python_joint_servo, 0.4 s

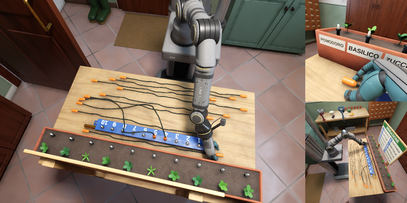R joints -18 59 -5 85 -59 -22 95, 604 231 12, 0 57 -82, 100 0 0, 15, tips 13 20 104, 13 58 105, 5 37 62. Torso joints 581. Base. Camera 795 17 892, -40 -12 -91, -20 98 -4
arm.servo_j([-0.321, 1.027, -0.091, 1.484, -1.028, -0.389, 1.661])
arm.gripper.move(0.015)
arm.move_thumb(0.013, 0.020, 0.104)
arm.move_index(0.013, 0.058, 0.105)
arm.move_middle(0.005, 0.037, 0.062)
torso.move(0.581)
base.move(0.000, 0.000, 0.000)

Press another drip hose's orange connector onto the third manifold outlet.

arm.servo_j([-0.323, 1.027, -0.092, 1.487, -1.021, -0.390, 1.655])
arm.gripper.move(0.016)
arm.move_thumb(0.012, 0.019, 0.104)
